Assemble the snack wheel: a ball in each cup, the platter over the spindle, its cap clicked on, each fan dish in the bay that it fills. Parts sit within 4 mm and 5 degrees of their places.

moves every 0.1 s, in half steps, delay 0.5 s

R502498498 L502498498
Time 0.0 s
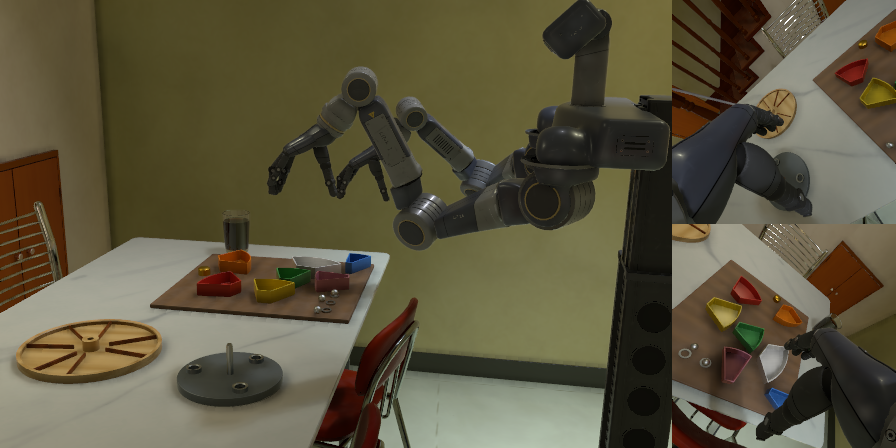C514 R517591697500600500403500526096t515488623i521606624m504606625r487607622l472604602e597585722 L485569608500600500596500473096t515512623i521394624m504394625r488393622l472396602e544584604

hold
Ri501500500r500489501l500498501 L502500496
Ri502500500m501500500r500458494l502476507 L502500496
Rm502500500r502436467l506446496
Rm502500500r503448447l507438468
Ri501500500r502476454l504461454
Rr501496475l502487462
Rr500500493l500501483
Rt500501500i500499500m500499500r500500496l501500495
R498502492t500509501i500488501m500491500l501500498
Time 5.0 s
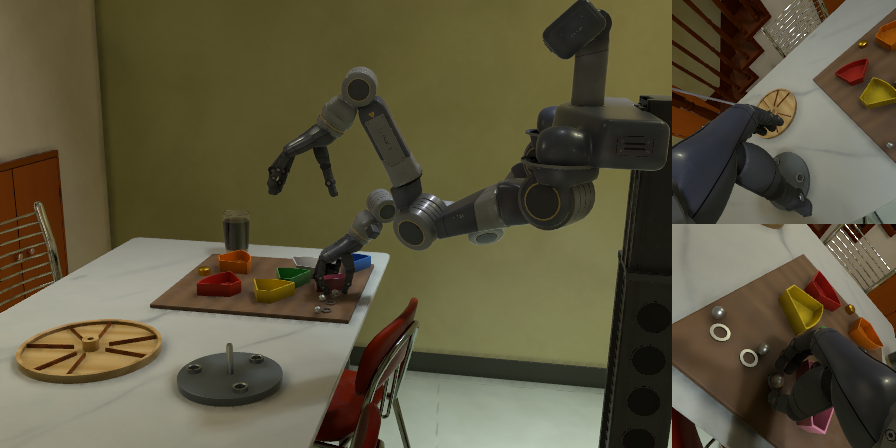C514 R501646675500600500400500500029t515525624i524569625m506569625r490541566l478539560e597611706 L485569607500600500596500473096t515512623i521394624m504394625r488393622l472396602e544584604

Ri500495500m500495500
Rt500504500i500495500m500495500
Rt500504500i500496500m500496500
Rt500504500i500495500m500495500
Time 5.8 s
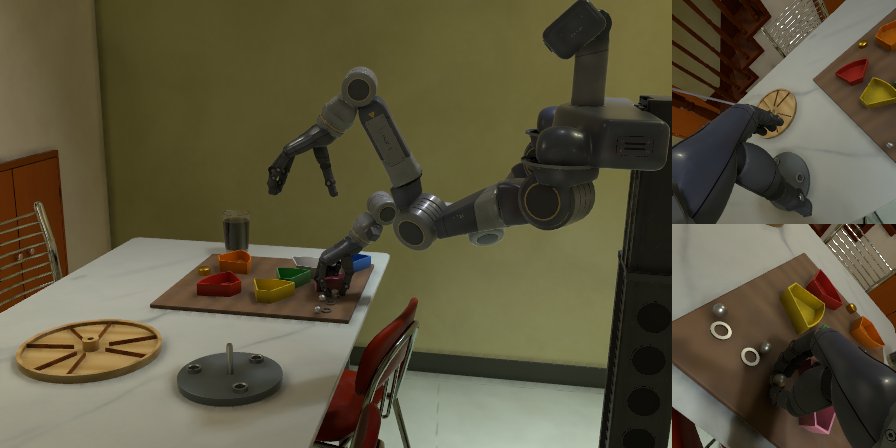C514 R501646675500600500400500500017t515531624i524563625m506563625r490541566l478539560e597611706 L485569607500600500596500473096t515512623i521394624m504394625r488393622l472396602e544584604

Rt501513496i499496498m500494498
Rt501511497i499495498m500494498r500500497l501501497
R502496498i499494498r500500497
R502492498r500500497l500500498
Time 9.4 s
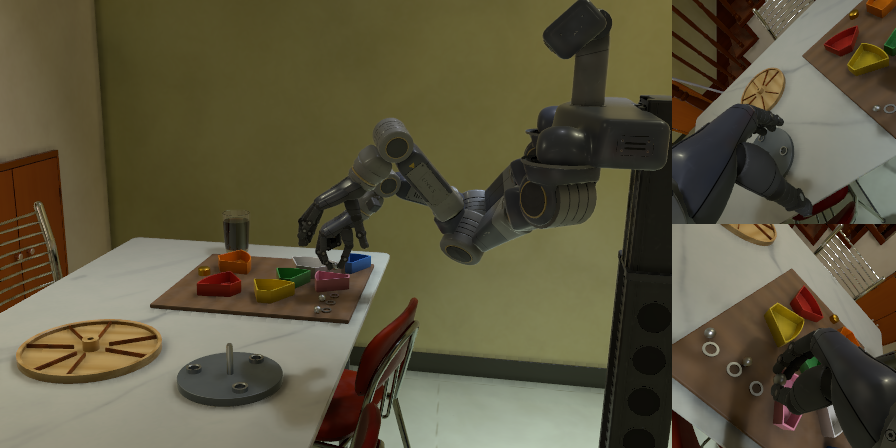C514 R500629675500600500400500500011t515534624i524560625m506561625r490542556l478542551e593603710 L500593598500600500597500474096t515512623i521394624m504394625r488393622l472396602e570595616

B500500502
B501500507
B501499515
B502498523
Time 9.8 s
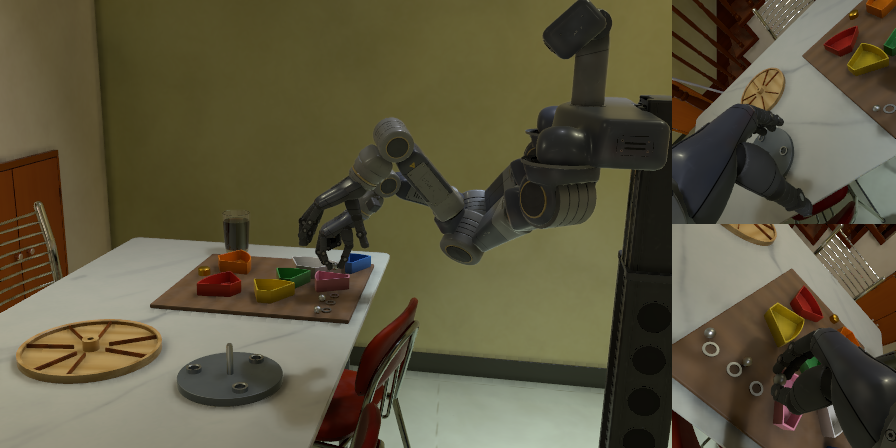C514 R501629675500600500400500500011t515534624i524560625m506561625r490542556l478542551e593603710 L500593598500600500597500474096t515512623i521394624m504394625r488393622l472396602e570595616

B503498531
B504498538
B504497545
B504496551
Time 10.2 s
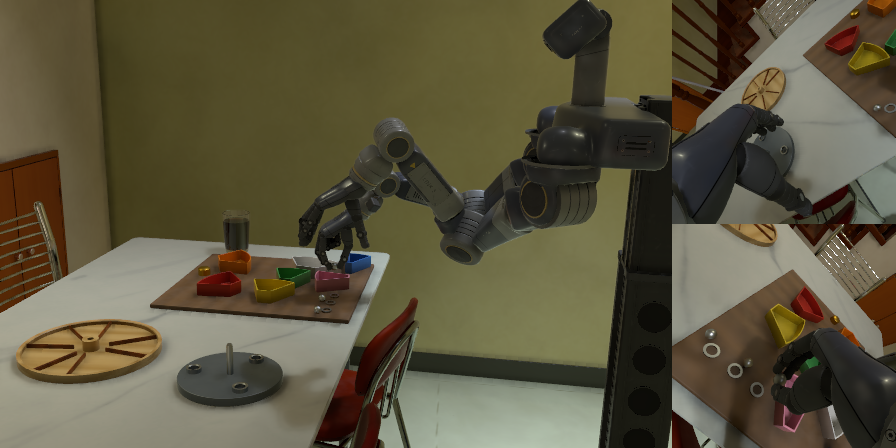C514 R499629673500600500400500499011t515534624i524560625m506561625r490542556l478542551e590603709 L500592596499600500597500476096t515512623i521394624m504394625r488393622l472396602e569595615

B505496557
B506496563
B506496568
B507496572
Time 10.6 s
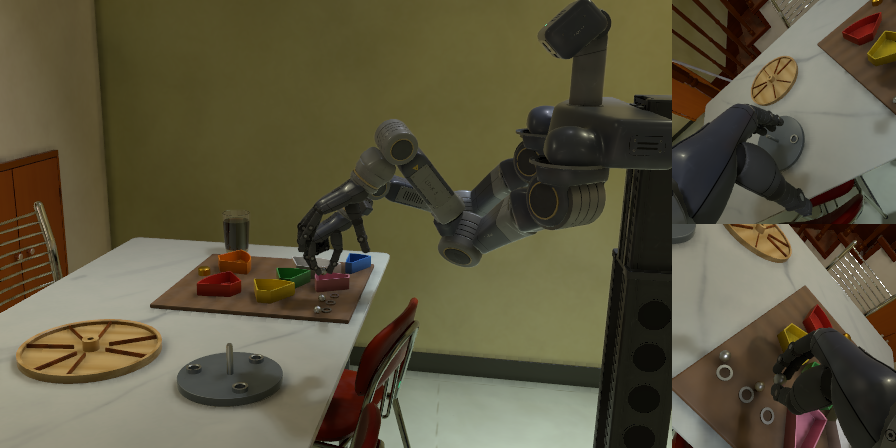C514 R491629661500600500401500488011t515534624i524560625m506561625r490542556l478542551e576603705 L500593584500600500599500486096t515512623i521394624m504394625r488393622l472396602e567595609

B507496575
B507495577
B507495579
B508495580
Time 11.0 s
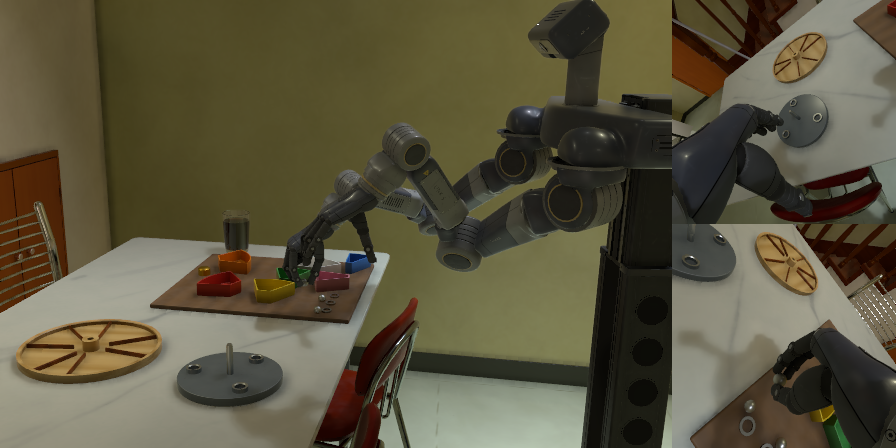C514 R481629637500600500405500470011t515534624i524560625m506561625r490542556l478542551e555603696 L504592563500600500600500504096t515512623i521394624m504394625r488393622l472396602e564595600

B508495581
B507495580
B507496579
B507496577
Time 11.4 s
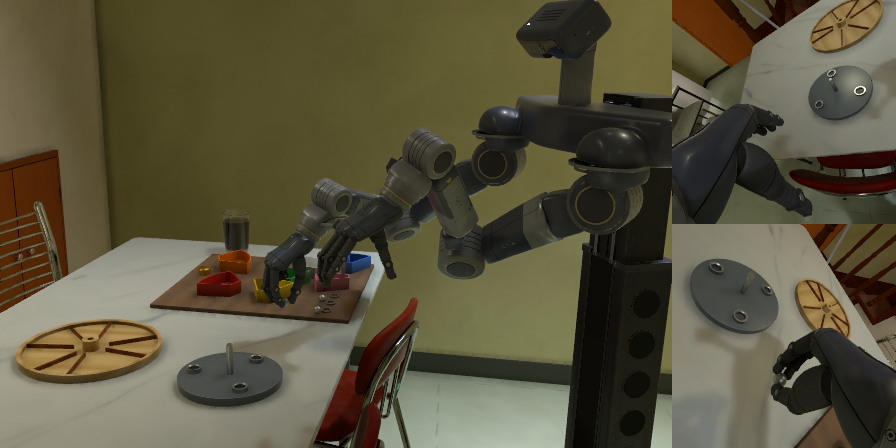C514 R474629603500600500414500449011t515534624i524560625m506561625r490542556l478542551e532603678 L513593537500600500596500528096t515512623i521394624m504394625r488393622l472396602e564595587

B507495575
B506495571
B506496566
B506496561
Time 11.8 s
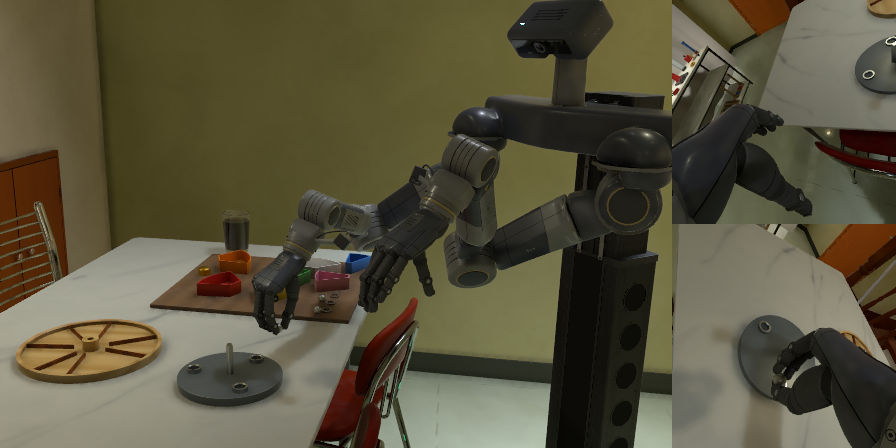C514 R475629568500600500430500429011t515534624i524560625m506561625r490542556l478542551e513603654 L530593513500600500586500551096t515512623i521394624m504394625r488393622l472396602e566595574

B505497556
B504497551
B504497544
B504497537
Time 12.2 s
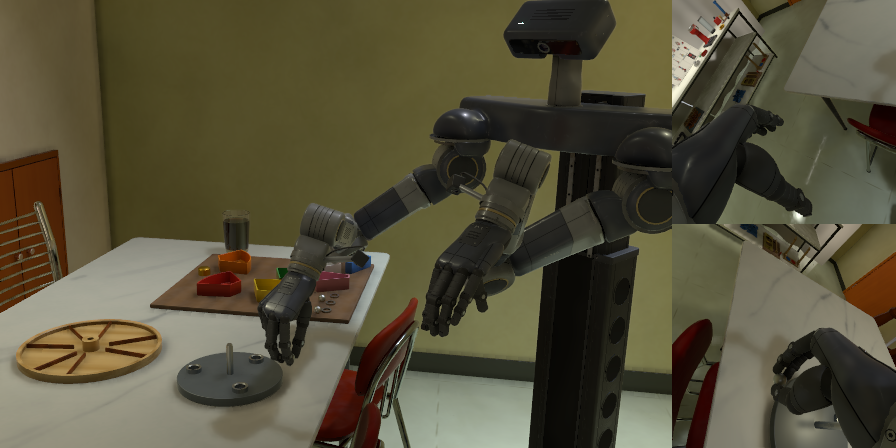C514 R484629536500600500448500415011t515534624i524560625m506561625r490542556l478542551e501603630 L550593495500600500572500569096t515512623i521394624m504394625r488393622l472396602e571595563

B503498529
B502499522
B501499514
B500500506
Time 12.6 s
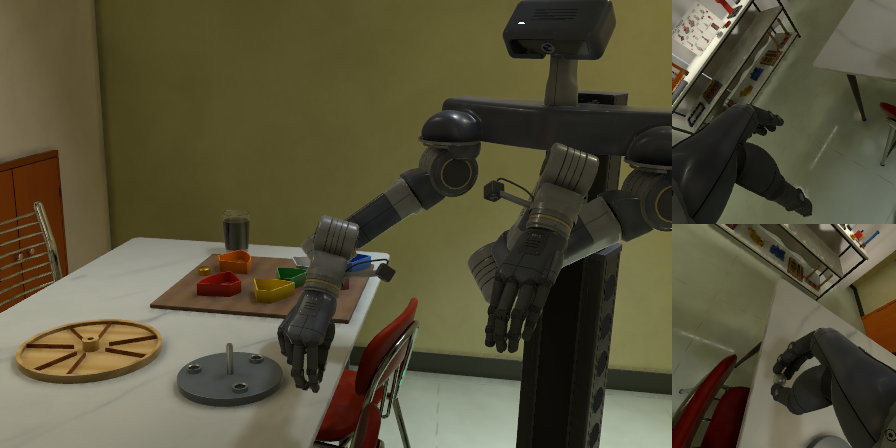C514 R495629514500600500463500407011t515534624i524560625m506561625r490542556l478542551e496603611 L567593485500600500560500580096t515512623i521394624m504394625r488393622l472396602e576595556

hold
hold
hold
hold
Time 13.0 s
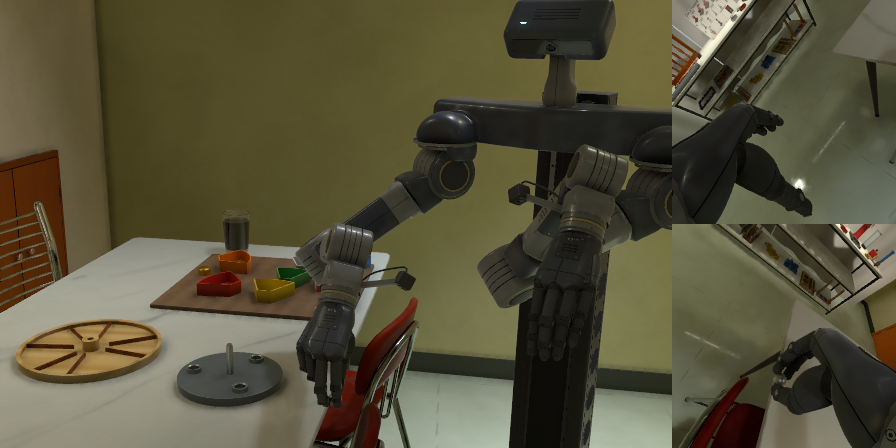C514 R502629504500600500471500404011t515534624i524560625m506561625r490542556l478542551e495603602 L576593482500600500553500585096t515512623i521394624m504394625r488393622l472396602e579595554

R498492510500504500500
R490486522500508500500
R481490542500516500500
R471496563500522500500
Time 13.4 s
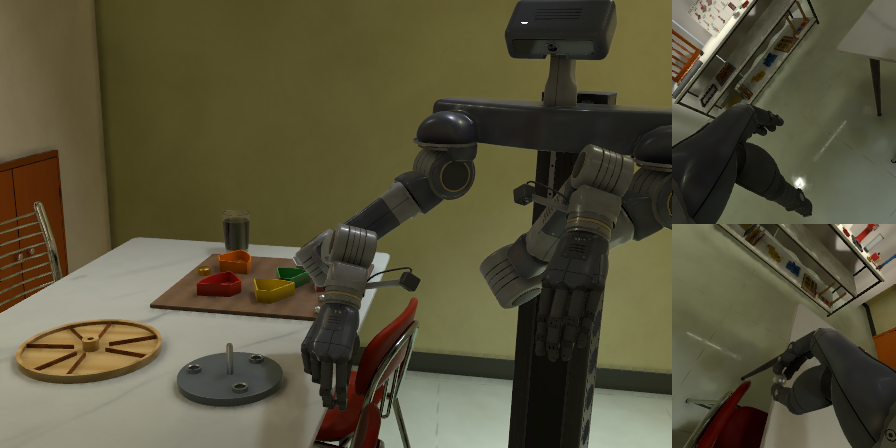C514 R502629504500600500471500404011t515534624i524560625m506561625r490542556l478542551e495603602 L577592482500600499552500585096t515512623i521394624m504394625r488393622l472396602e579595554

R461498579500528500500
R456498589500534500500e511520566
R454498591500536500500e515518568
R454500593502536500500e521518564
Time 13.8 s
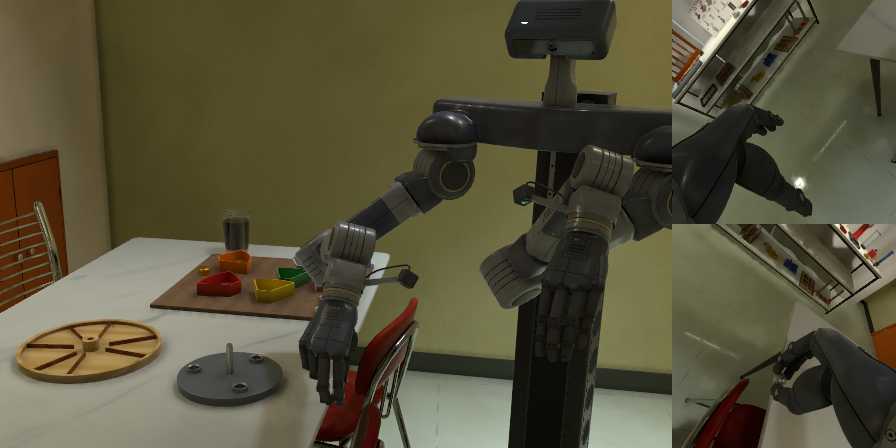C514 R501627507500600500467500406011t515534624i524560625m506561625r490542556l478542551e495604606 L576593481500600500552500585096t515512623i521394624m504394625r488393622l472396602e579595553

R454500593502536500500e525518560
R452498593502536500500e529518558
R452498593502536500500e531516553
R454498593500536500500e531514549
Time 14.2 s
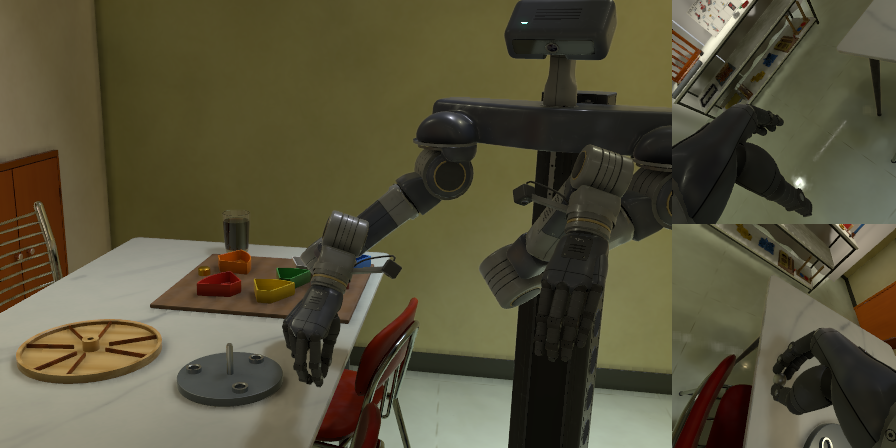C514 R491627525500600499446499416011t515534624i524560625m506561625r490542556l478542551e499609621 L576593482500600500552500585096t515512623i521394624m504394625r488393622l472396602e579595553

R454498593500536500500e533512547
R454498593502534500500t501509498i499493498r499501500e533510541
R454500589502534502500e531508535
R457502583502534502500e529508530
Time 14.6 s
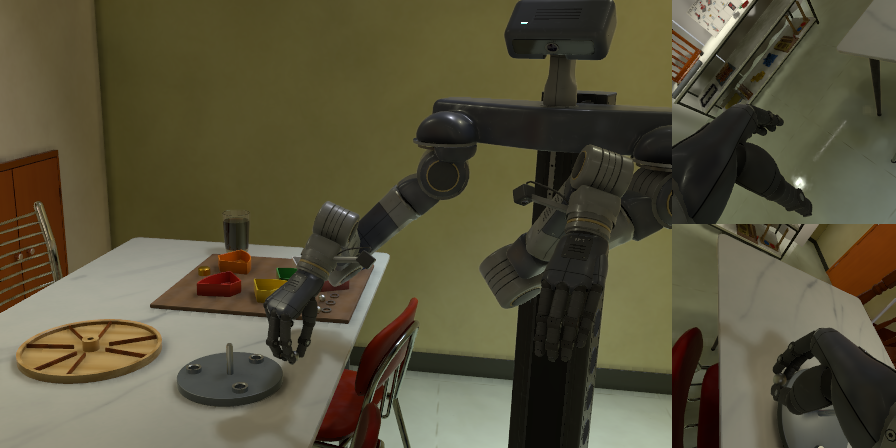C514 R480627546500600500425500434011t515534624i524560625m506561625r490542556l478542551e506614634 L576592482500600500552500585096t515512623i521394624m504394625r488393622l472396602e579595553

R465510569500528500500t502508497i499496498e528508524
R475518552500520500500t501507498i499497499m500497499
R487520532502512500500
R496516514
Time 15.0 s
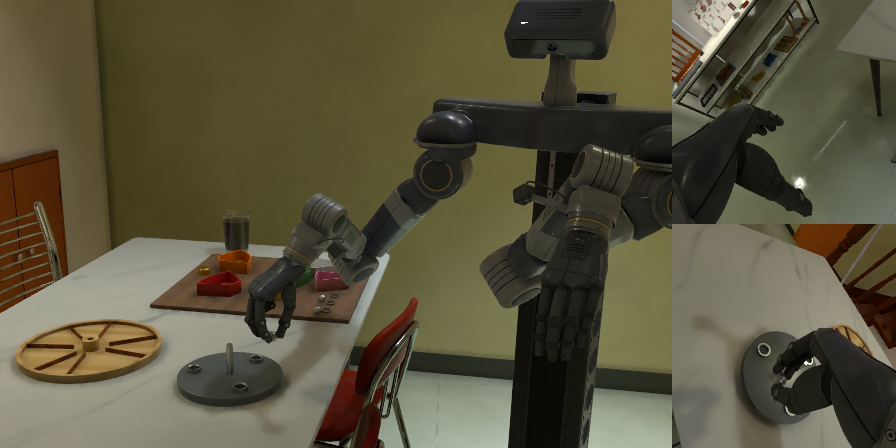C514 R470627567500600500410500457011t515534624i524560625m506561625r490542556l478542551e514616644 L576592482500600500552500585096t515512623i521394624m504394625r488393622l472396602e579595553

R500506504
hold
hold
R504498496
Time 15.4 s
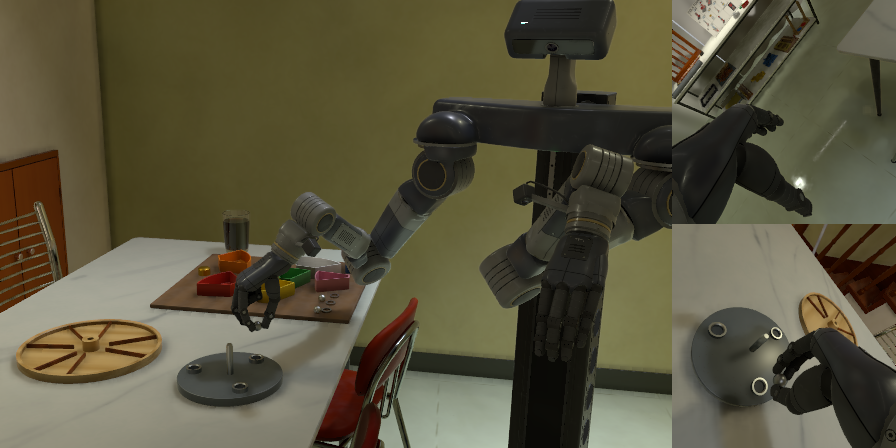C514 R462631581500600500403500475012t515533624i524560625m506560625r490543556l478542551e520619648 L576593482500600500552500585096t515512623i521394624m504394625r488393622l472396602e579595553

R506500490
R506506486
R508514484
R506526490
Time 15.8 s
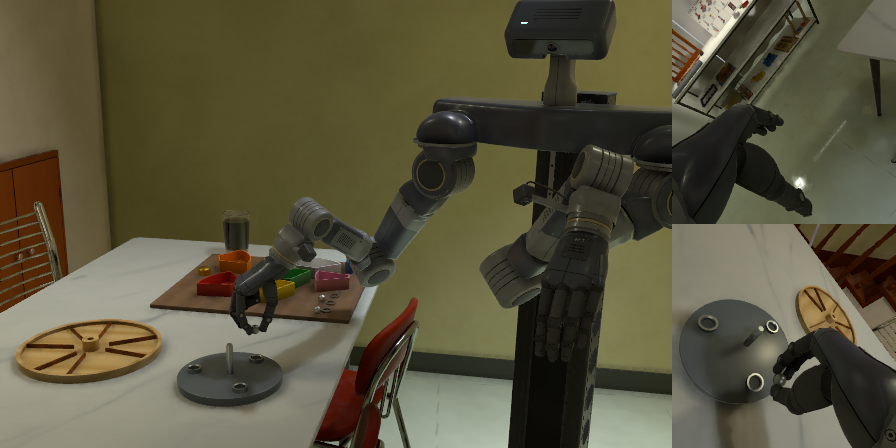C514 R462632582500600500403500476012t515533624i524560625m506561625r490543556l478542551e521619648 L576593482500600500552500585096t515512623i521394624m504394625r488393622l472396602e579595553

R504534498
R502534502498500502500
R502530502
R502522500e512504502
